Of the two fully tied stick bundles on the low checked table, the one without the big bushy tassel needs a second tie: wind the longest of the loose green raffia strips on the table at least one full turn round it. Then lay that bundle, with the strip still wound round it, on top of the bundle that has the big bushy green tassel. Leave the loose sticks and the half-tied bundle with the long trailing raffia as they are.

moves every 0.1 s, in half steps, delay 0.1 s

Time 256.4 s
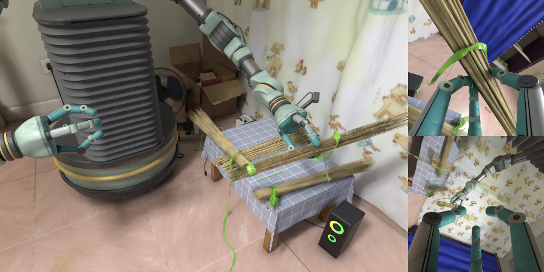C534 R435576377586500551500400499042t500471647i525515647m475514647e343565403 L568600381534529411477410462028t500541647i508490647m492490647e518554491

hold
hold
hold
hold
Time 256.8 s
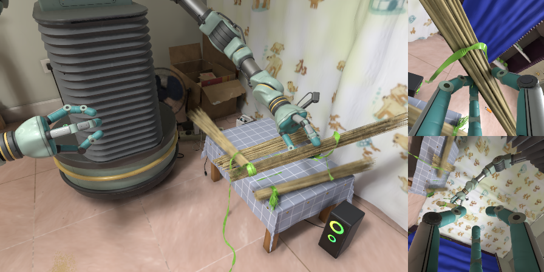C534 R435576377586500551500400499042t500471647i525515647m475514647e343565403 L568600381534529411477410462028t500541647i508490647m492490647e518554491

hold
hold
hold
L497502503506498502500
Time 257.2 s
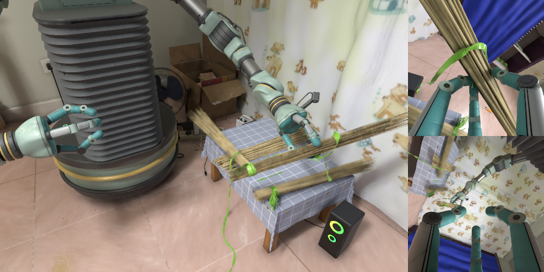C534 R435576377586500551500400499042t500471647i525515647m475514647e343565403 L568600381534529411477410462028t500541647i508490647m492490647e518554491

L494508504513494504500
L493520508523492508500
L490526509530488510500
L490532511536488512500
